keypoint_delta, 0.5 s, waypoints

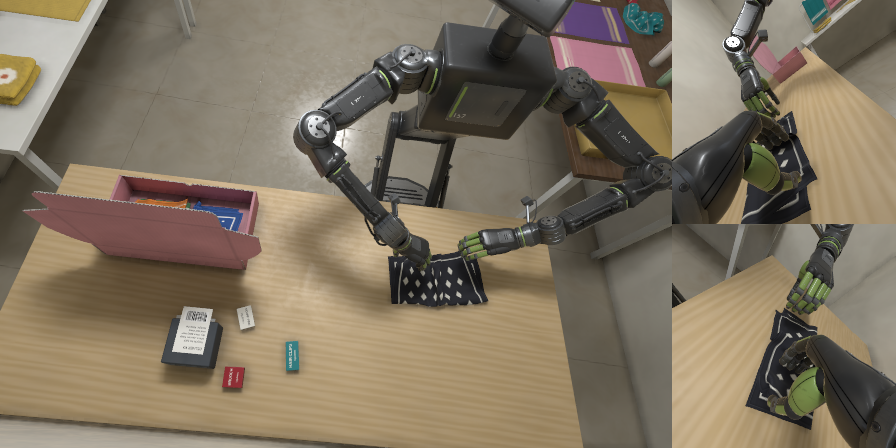R 315 1014 383, -2 100 -1, 100 1 -8, 50, tips 15 14 124, 21 79 125, 4 79 125, -12 80 122, -27 82 109. L 513 1012 415, -34 94 -3, 94 34 8, 50, tips 15 -14 125, 21 -79 126, 4 -79 125, -13 -80 121, -28 -82 109. Base. Camera 1082, 9 90 42, 100 -10 0

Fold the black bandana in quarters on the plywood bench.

R499511493511500500488500502t500506500i500494500m500494500r500493500l500494500 L496513502480492498521507502t500490500i500510500m500509500r500510500l501510500 B500500500
